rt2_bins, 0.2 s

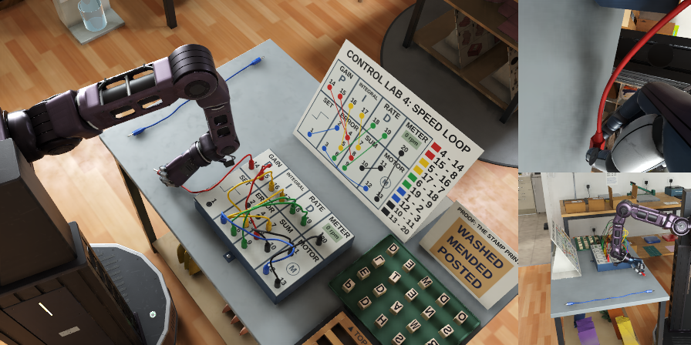R 61 -356 21, 61 50 -61, -66 75 -5, 2, tips 13 29 104, 13 49 105, 5 38 53, -8 34 48, -18 33 44. Base. Camera -690 -292 1170, 49 -21 -85, -39 -92 1

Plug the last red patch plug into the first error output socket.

0 125 125 145 114 141 118 255 127 124 130 127 132 130 128 128 128 127 129 128 128 128 128 128 128 128
